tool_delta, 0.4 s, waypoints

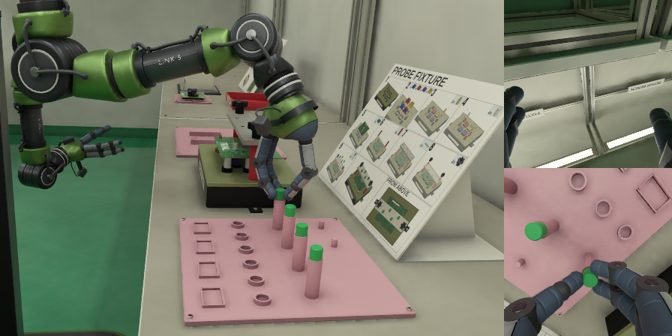R 65 255 763, -2 100 1, -85 -3 52, 6, tips 0 -12 145, 12 11 147, -12 11 147. L -392 353 1439, 86 -31 41, -47 -14 87, 126, tips 0 75 145, 12 -74 147, -12 -74 147. Base. Camera 325, 2 28 96, 100 -6 0

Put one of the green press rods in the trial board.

R499502453500500499494t500505498i500495498m500496499 L500500500500500500500t500500500i500500500m500500500 B500500500
